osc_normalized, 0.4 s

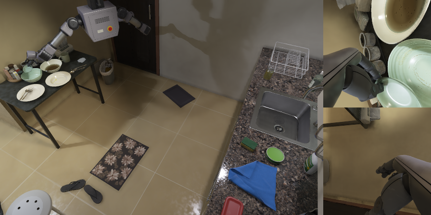R 542 -415 293, 70 -28 -66, 43 90 8, 96, tips 15 -12 123, 26 105 124, 5 106 125, -16 106 122, -40 102 103. L 413 706 162, 24 69 -68, -83 51 23, 0, tips 15 -41 123, 21 -52 125, 5 -52 125, -11 -47 122, -28 -49 110. Base. Camera -1798 501 1392, 58 -37 -73, -54 -84 0

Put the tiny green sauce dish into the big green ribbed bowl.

[0.000, 0.000, 0.000, 0.000, 0.000, 0.000, -1.00, 0.000, 0.000, 0.000, 0.000, 0.000, 0.000, 0.000, 0.000, 0.000, 0.000, 0.000, 0.000, 0.000, 0.000, 0.000, 0.004, 0.006, -0.079, -0.014, 0.006, 0.001, 1.00, 0.000, 0.006, 0.006, 0.000, 0.000, 0.000, 0.000, -0.006, 0.000, 0.000, 0.000, 0.000, 0.000, 0.000, 0.000, 0.000, 0.000, 0.000]
